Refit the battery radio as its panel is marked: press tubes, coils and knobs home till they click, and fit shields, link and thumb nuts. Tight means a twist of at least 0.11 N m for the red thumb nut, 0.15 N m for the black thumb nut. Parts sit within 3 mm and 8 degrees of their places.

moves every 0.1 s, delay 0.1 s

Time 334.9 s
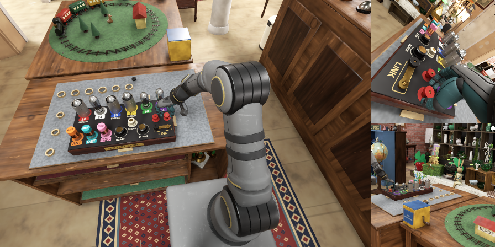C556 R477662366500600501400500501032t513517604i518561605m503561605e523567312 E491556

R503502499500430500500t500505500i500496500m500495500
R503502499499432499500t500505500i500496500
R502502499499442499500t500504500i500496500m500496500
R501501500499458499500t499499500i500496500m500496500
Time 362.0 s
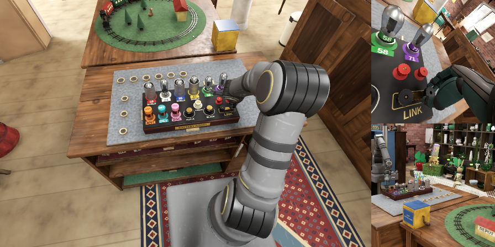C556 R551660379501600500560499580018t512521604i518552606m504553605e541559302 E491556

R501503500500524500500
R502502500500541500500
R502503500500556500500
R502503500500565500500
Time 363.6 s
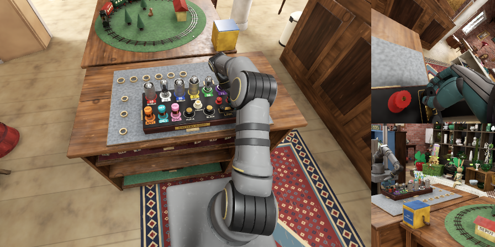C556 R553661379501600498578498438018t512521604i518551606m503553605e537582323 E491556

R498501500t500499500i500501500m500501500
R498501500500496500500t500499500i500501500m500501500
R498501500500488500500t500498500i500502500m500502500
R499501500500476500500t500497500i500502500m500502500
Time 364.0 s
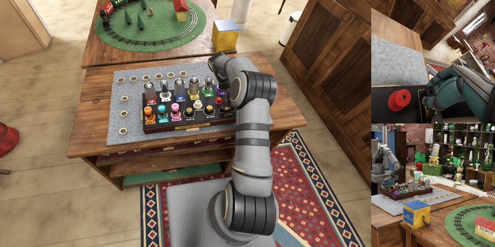C556 R552661379501600498581498441022t512520604i518554606m503555605e537581323 E491556

R499500501501460500500t500494500i500506499m500506500
R500500501501447500500t500497500i499509499
R500500500500438500500t501499500i499507499
R500501500500434500500t501501500i499503500
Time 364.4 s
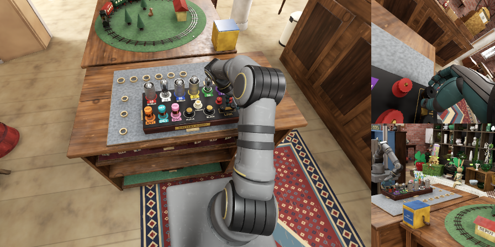C556 R552661379502600500599498490033t512516604i518562605m503561605e537571316 E491556

R499501499500433500500
R499501499500433501500i500499500
R498501499499433501500
R498502499499433501500
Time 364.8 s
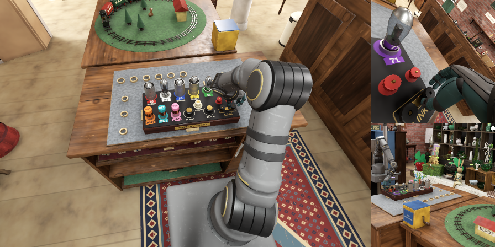C556 R552660379501600500579499561032t512517604i517562605m503561605e540561305 E491556

R499502499500433500500
R499502499500433501500
R499502498500433501500e527500489
R500502498499433501500
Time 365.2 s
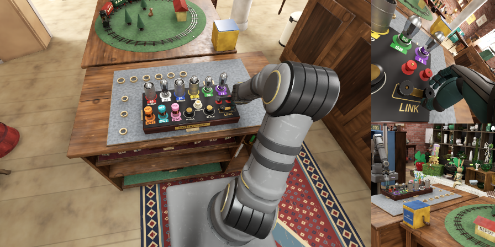C556 R551660379501600501515499599032t512517604i518562605m503561605e546558299 E491556

R502503498500433501500
R502502498500433501500
R502502499500433501500
R502502500500433500500
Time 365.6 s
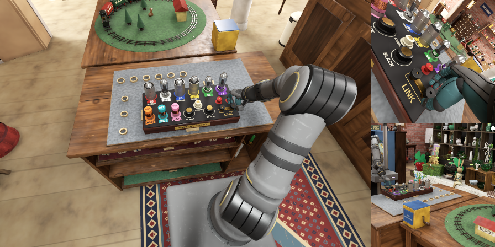C556 R551660379500600501442499582032t512517604i518562605m503561605e554563302 E491556

R502502500499433500500
R502502499499433500500t500502500i500498500m500497500
R502502499499433500500t500504500i500495500m500494500
R501502499499435500500t500504500
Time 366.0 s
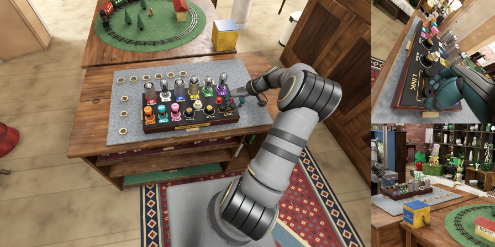C556 R551660379500600501402500518028t513518604i517560605m503559606e559575312 E491556

R501502499499444500500t500504500i500495500m500494500
R501501499499458500500t500504500i500495500m500494500
R500500499499484500500i500495500m500494500
R500501499500509500500t500501500i500499500m500499499
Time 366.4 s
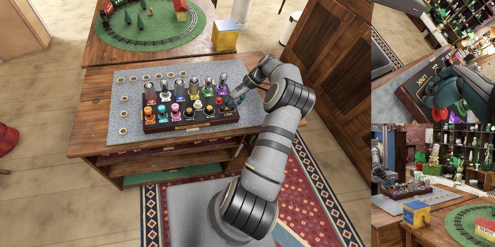C556 R552661378500600500406500467020t513521604i518556606m503553606e558586320 E491556

R500501500500535500500t500505499i500497499m500499499
R500501500500553500500t501510498i500495498m500498498
R500501500500563500500t501511497i500494498m500497498
R500500500500567500500t502512497i500493498m500495498
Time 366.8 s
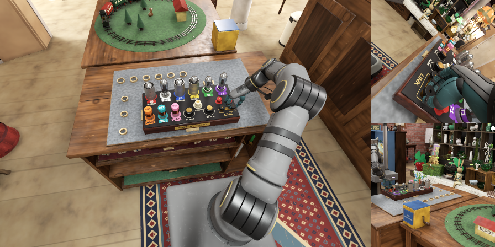C556 R551661379500600500401500514019t512522604i518555605m503553605e560576313 E491556

R500500500500568500500
R500500500500568500500
R499501500500568500500m501496499
R499501500500568500500
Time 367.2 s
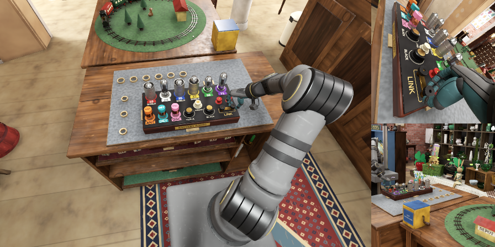C556 R551661379500600500439500579018t512522604i518554605m503552605e556564303 E491556

R499501500500568500500
R499501500500566500500
R499501501501560500500e453487500
R499500501501553500500
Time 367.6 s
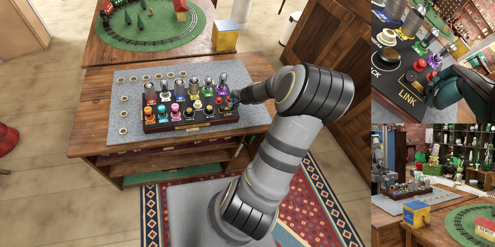C556 R552661379500600499509501600018t511522604i518554605m504552605e545558300 E491556

R499501501501550500500t504511498
R499501500500553500500
R499502501500559500500
R499501501500564500500t504513497i499495499m500497499
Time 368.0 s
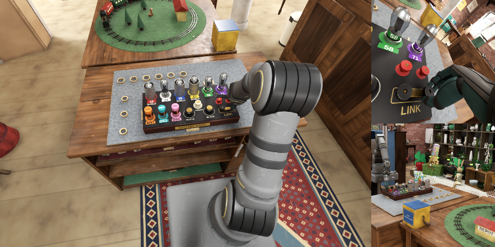C556 R552661379499600501564500577019t512521605i518553605m504552605e537559303 E491556

R498501501500567500500
R498501501500567500500
R499501502499567500500
R499502502499567500500
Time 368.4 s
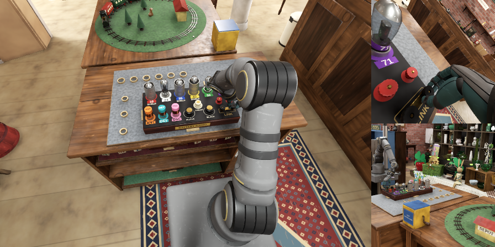C556 R553661378500600501599500512019t513521605i518554605m504552605e534566312 E491556

R499502502500566500500t502510498i500496499m500498499
R499502502500557500500t501503500i500499500m500499500
R499501502500545500500t500499500i500501500m500501500
R500501502500528500500t500499500i500501500m500501500
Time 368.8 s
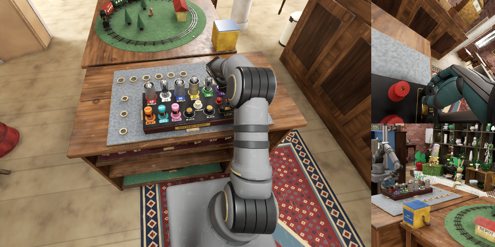C556 R552661378500600500585500448020t512520605i518555606m503553606e534578321 E491556

Rt501498500i500502500m500502500
Rt501498500i500502500m500502500
Rt501495500i500505500m500507500
Rt500497500i500505500m500508500
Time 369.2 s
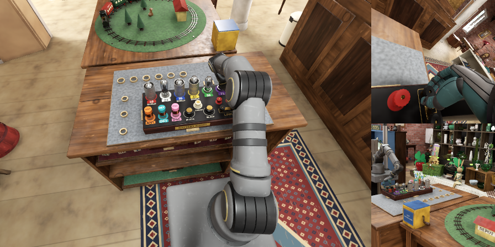C556 R552661378500600500578500438026t513518605i518558606m503556606e534581323 E491556

Rm500506500
Rt499500500
R500501501
R500501501500499500500t500501500
R500501501500493500500
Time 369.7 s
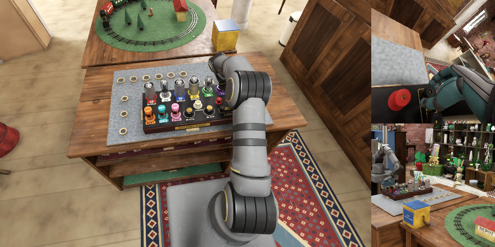C556 R552661379500600500578500438033t513516605i518561606m503562606e534581323 E491556

R500501501500483500500
R500501501500469500500
R500501501500453500500
R500501500500442500500
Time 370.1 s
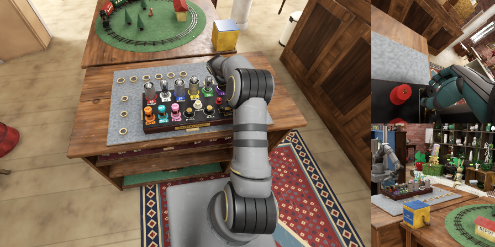C556 R552661379500600500593500463032t513517605i518561606m503562606e534575319 E491556

R499501500500435500500
R499501499500433500500
R499501499500432500500
R499501499500433500500
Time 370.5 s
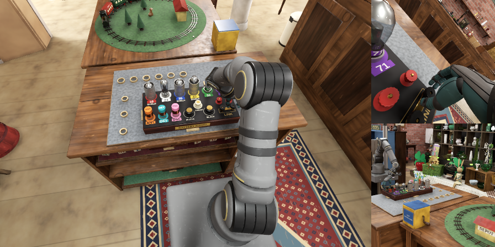C556 R552661379501600500593499536032t513517605i518561606m503562606e535563309 E491556

R499501499500433500500
R499501499500433501500
R498502499500433501500
R499502499500433501500
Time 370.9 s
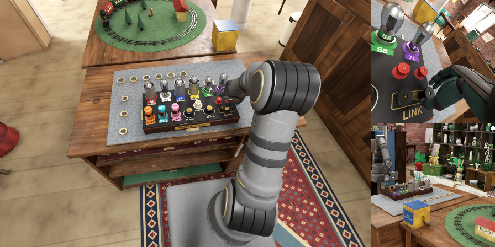C556 R552661380500600500543499590032t513517605i518561606m503562606e540558301 E491556

R499503498500433500500
R501502499500433501500
R501503498500432501500
R502502499499432501500
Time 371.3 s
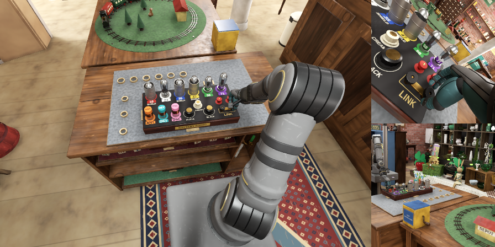C556 R551661379500600500468500595032t513517605i518561606m503562606e548560302 E491556

R502502499499433500500
R502502499500433500500
R502502499500433500500
R502502499500433501500t500507500i500494500m500494500
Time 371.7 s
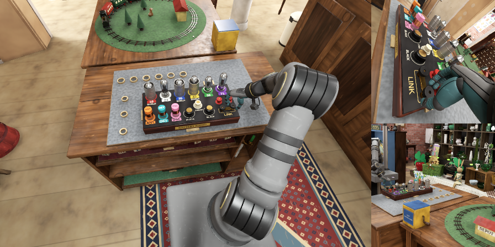C556 R551661379500600500411500546032t513517605i518561606m503562606e554569310 E491556

R501502499499433500500
R501502499499439500500t500507500i500494500m500494500
R501501499499449500500t500501499i500494499m500493499
R500501500i500498499m500494499
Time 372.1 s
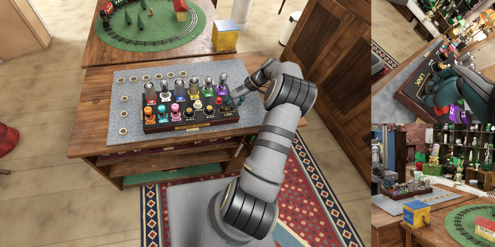C556 R552661378500600500403500477021t514522605i518556606m503555606e556583319 E491556

R500501500499496500500m500494499
R500501500500523500500t499506499i500497499m500500499
R500501500500545500500t500510498i499494499m500500499
R500500500500559500500t501513497i499492498m500498499
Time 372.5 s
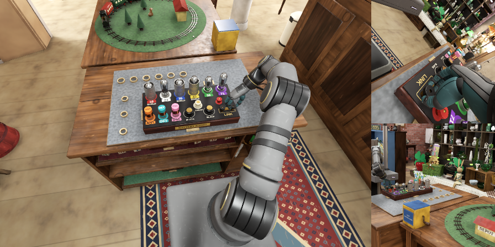C556 R552661378500600500401500487019t513522604i518555605m503554605e556581318 E491556

R499500500500565500500t501510498i499493499e493454468
R499500501500568500500t501509498i500494498
R499501501500568500500t501510498
R500501501500568500500t502512497i500494498
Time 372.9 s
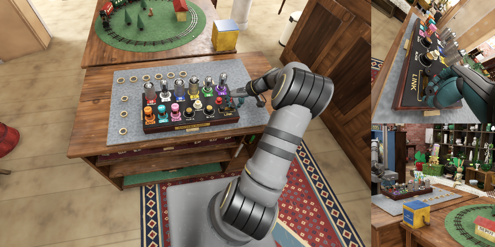C556 R551661379500600500419500558019t512521605i518554605m503552605e554567308 E491556

R500501501500568500500t502514496
R500501501500567500500
R500501501500567500500t502513497
R499501501501567500500
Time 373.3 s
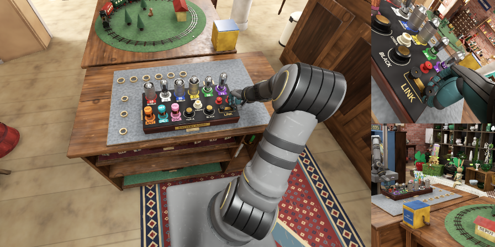C556 R552661379499600499482501598018t512522605i518554605m503552605e547559301 E491556

R500501501501568499500
R500501501501568499500
R500502501500568500500t504514497i499495499
R499502501500567500500
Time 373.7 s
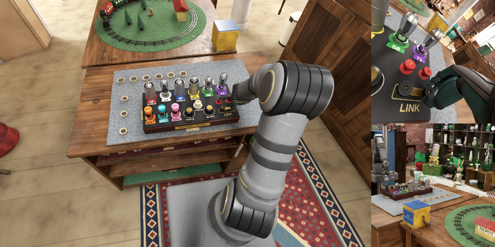C556 R552661379500600501556500583019t512521605i518553605m503552605e540558302 E491556

R499501501499567500500
R499501501499567500500
R499502502500568500500
R499502502500568500500
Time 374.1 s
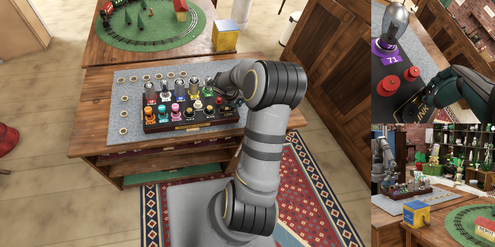C556 R552661379500600500598500522018t513522605i518554605m503552605e537565311 E491556

R499502502500568500500
R500502502500562500500t501506498i500497499m500499499
R500502502500551500500t500499500i500499500m500499500
R500502502500536500500i500501500m500501500
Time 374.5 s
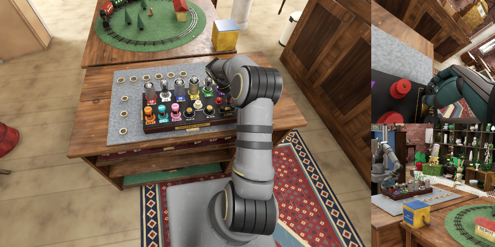C556 R552661378500600500588500452020t513521605i518555606m503553605e536577321 E491556

R500501502500520500500t501498500i500501500
Rt501498500i500502500m500502500
Rt501497500i500503500m500502500
Rt500496500i500506500m500508500
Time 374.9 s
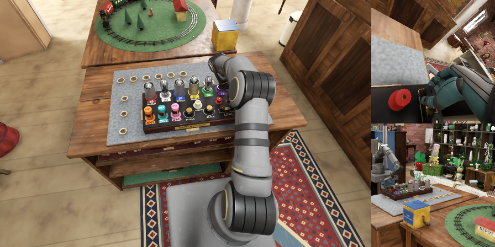C556 R552661379500600500578500438025t513519605i518557606m503556606e536581323 E491556

hold
Rt499499500i500503500m501504500
hold
hold
R500501500500497500500
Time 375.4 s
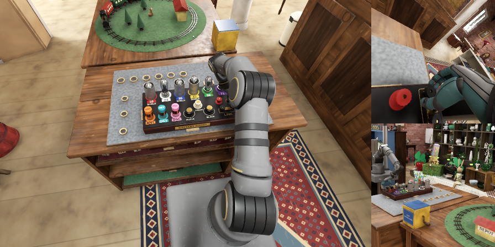C556 R552661379500600500578500438032t513517605i518562606m504562606e536581323 E491556

R500501500500488500500
R500501500500477500500
R500501500500460500500
R500501500500447500500
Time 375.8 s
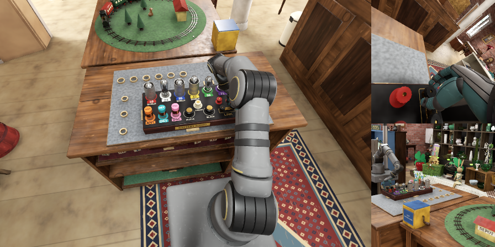C556 R552661379500600500587500450032t513517605i518562606m504562606e536577320 E491556

R500501500500437500500
R499501500500434500500
R499501500500433500500
R499501499500433500500
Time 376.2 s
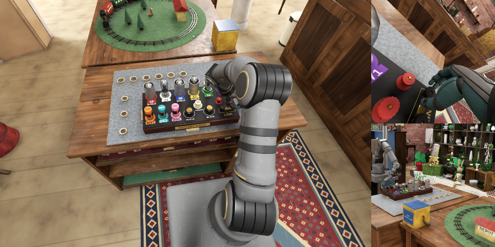C556 R552661379500600500599500517032t513517605i518562606m504562606e537565310 E491556

R499501499500433500500
R498501499500433500500
R498501499500432501500
R498501499500432501500
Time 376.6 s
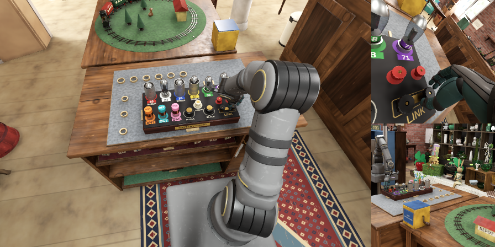C556 R552661379501600500559499580032t513517605i518562606m504562606e541558302 E491556

R500502499500433501500
R500503498500433500500
R501503498500433500500
R501503498500433500500
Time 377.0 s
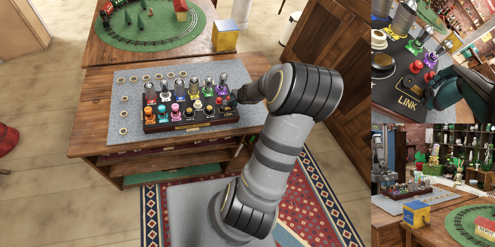C556 R551661379500600500487500599032t513517605i518562606m504562606e547559301 E491556

R502502499499433501500
R502502499499433501500
R502502499499433500500
R501502499499433500500t500505500i500496500m500497500
